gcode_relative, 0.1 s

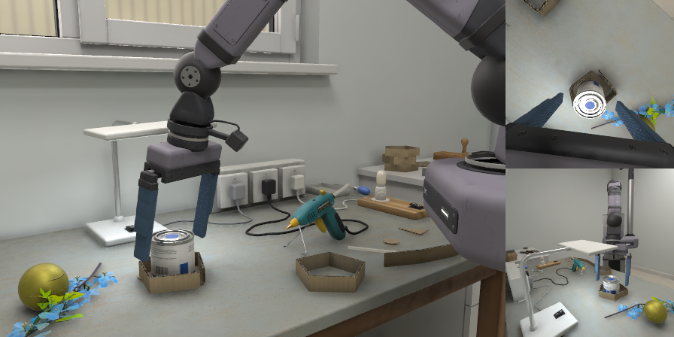R 547 -66 68, 21 -8 -98, 39 92 1, 128. Camera 287 627 310, 17 -97 -17, -98 -18 -1

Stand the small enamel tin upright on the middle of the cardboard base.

G91 G1 X-3.1 Y1.3 Z18.1
